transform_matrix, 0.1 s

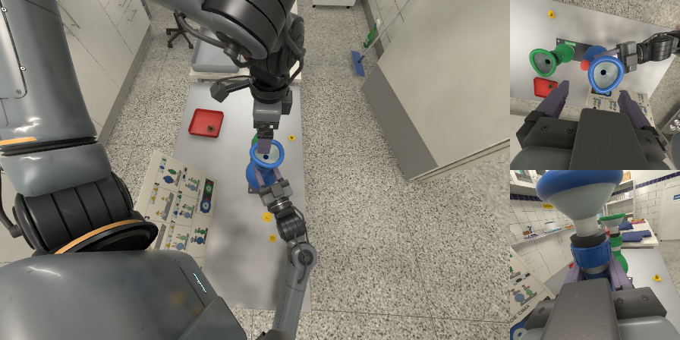R 378 210 959, 32 94 8, 95 -32 0, 47. L 383 223 1137, 0 0 -100, -70 -72 0, 94. Base. Head 49 67. Camera 198 44 1507, 25 29 -92, 76 -65 0
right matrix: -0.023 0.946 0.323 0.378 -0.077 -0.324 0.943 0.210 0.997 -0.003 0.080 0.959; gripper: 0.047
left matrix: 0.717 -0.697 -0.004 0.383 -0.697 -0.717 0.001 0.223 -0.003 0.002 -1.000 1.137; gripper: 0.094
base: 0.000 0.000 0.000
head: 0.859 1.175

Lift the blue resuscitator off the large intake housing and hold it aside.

right matrix: -0.002 0.946 0.324 0.383 -0.010 -0.324 0.946 0.222 1.000 -0.002 0.010 0.966; gripper: 0.037
left matrix: 0.717 -0.697 -0.004 0.384 -0.697 -0.717 0.001 0.223 -0.003 0.002 -1.000 1.137
head: 0.857 1.175
